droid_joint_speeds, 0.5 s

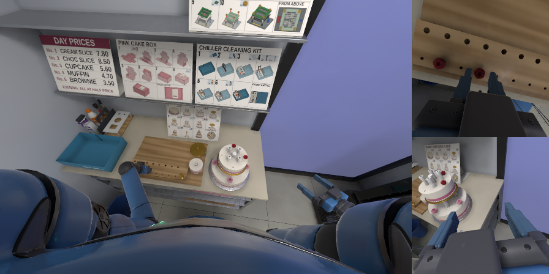R joints 78 -1 107 70 -111 -80, 331 -464 292, 81 42 -40, 46 -89 0, 94. L joints 37 -4 94 13 -74 -39, 419 414 78, 35 0 -94, 0 -100 0, 35. Torso joints 845. Base. Camera 102 4 940, 58 4 -82, 7 -100 0

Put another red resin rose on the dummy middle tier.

[0.00, 0.00, 0.00, 0.00, 0.00, 0.00, 0.00, 0.00, 0.03, -0.21, 0.01, 0.18, -0.04, 0.63, 0.000, 0.000, 0.000, 0.000]
